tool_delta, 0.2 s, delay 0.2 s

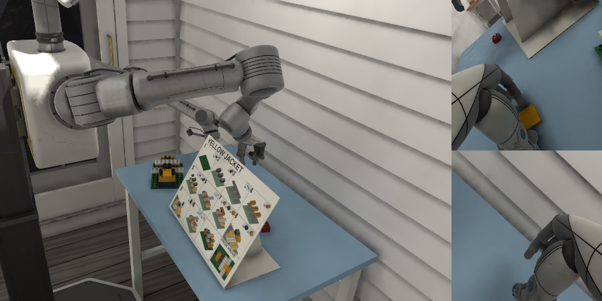R 119 668 1200, 0 100 0, 75 0 67, 26, tips 14 21 134, 16 80 135, 7 47 80, -11 44 71. L -3 826 1373, 0 100 0, -44 0 90, 26, tips 15 -21 122, 17 -80 124, 7 -47 80, -11 -43 71. Base. Camera 1572, 3 46 89, 100 -6 0

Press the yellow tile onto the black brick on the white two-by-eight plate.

R500500500500500500499t500500500m500500500r500500500 L501500503500500500497t500496500i501503500m500500499r500500499 B500500500
